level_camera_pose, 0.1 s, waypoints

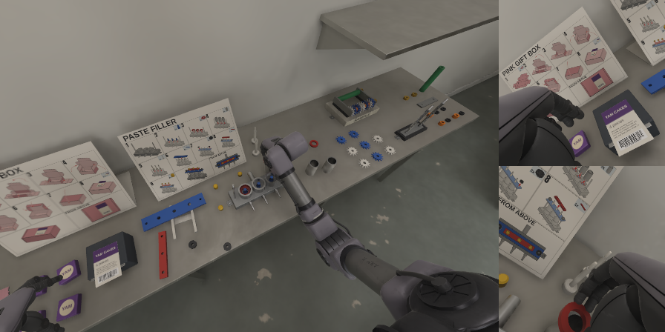R 79 664 453, 1 100 0, -40 1 92, 36, tips 15 21 124, 23 72 125, 5 72 126, -12 42 56, -28 40 51. L -455 560 -34, 0 100 0, 56 0 -83, 96, tips 15 12 123, 26 -105 124, 5 -106 125, -16 -106 122, -40 -102 103. Base. Head -34 58. Camera 776, 0 85 53, 100 0 0
R520666363501600500460501592036t500500500i500500500m500500500r500500500l500500500 L386640241500600500556500417096t500500500i500500500m500500500r500500500l500500500 B500500500 E500500

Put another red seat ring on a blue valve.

R513667347501600499460502592022t500509499i500496499m500495499r500499501l500499500 E501500
